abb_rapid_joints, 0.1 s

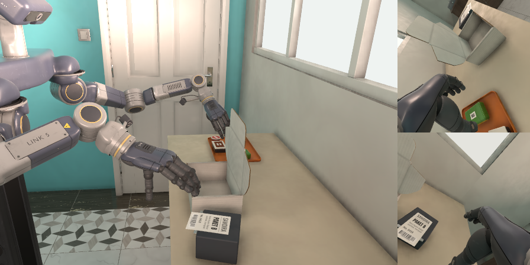R joints 77 88 -78 125 45 -72 63, 489 -296 231, 33 -7 -94, 92 -19 34, 96, tips 15 -12 123, 21 106 124, 4 106 125, -13 107 122, -28 104 102. L joints 43 74 -53 47 86 -78 -88, 661 339 135, 37 9 -93, -26 97 0, 73, tips 15 -3 125, 21 -91 126, 4 -91 125, -12 -92 122, -28 -93 108. Torso joints 548. Base. Camera 527 -882 599, 3 93 -36, 100 -3 2
T_ROB_R: MoveAbsJ [77.5,87.6,-78.2,124.9,45.2,-71.9,62.9], vmax, fine, tool0;
T_ROB_R: g_MoveTo 96.0;
T_ROB_R: Set_thumb [15.0,-12.0,123.1];
T_ROB_R: Set_index [21.1,105.7,124.2];
T_ROB_R: Set_middle [4.0,106.4,125.3];
T_ROB_R: Set_ring [-12.5,106.7,121.6];
T_ROB_R: Set_little [-28.1,104.4,102.2];
T_ROB_L: MoveAbsJ [43.1,73.5,-52.7,47.2,85.9,-77.8,-88.3], vmax, fine, tool0;
T_ROB_L: g_MoveTo 73.4;
T_ROB_L: Set_thumb [15.1,-2.7,124.7];
T_ROB_L: Set_index [21.0,-90.8,125.6];
T_ROB_L: Set_middle [4.1,-91.3,125.3];
T_ROB_L: Set_ring [-12.4,-92.4,121.6];
T_ROB_L: Set_little [-27.9,-92.9,107.8];
Set_torso [548.4];
Set_base [0.0,0.0,0.0];

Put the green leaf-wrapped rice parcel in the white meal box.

T_ROB_R: MoveAbsJ [77.8,87.5,-78.1,125.0,45.3,-71.8,62.8], vmax, fine, tool0;
T_ROB_R: Set_thumb [14.9,-12.0,123.1];
T_ROB_R: Set_index [21.1,105.6,124.2];
T_ROB_R: Set_middle [3.9,106.3,125.3];
T_ROB_R: Set_ring [-12.6,106.7,121.6];
T_ROB_L: MoveAbsJ [43.2,73.4,-52.8,47.8,85.8,-77.8,-88.0], vmax, fine, tool0;
T_ROB_L: g_MoveTo 74.0;
T_ROB_L: Set_thumb [15.2,-2.5,124.8];
T_ROB_L: Set_index [21.0,-91.0,125.6];
T_ROB_L: Set_ring [-12.5,-91.8,121.6];
T_ROB_L: Set_little [-27.7,-93.8,107.5];
Set_base [28.6,38.7,-2.7];
